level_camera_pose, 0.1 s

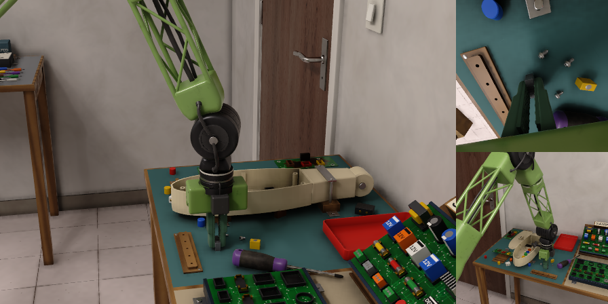R -21 612 1073, 0 100 0, 98 0 20, 10. Base. Camera 1414, 0 36 93, 100 0 0
R495653518500600500598500520010 B500500500

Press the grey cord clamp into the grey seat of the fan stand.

R495652519500600500598500520000
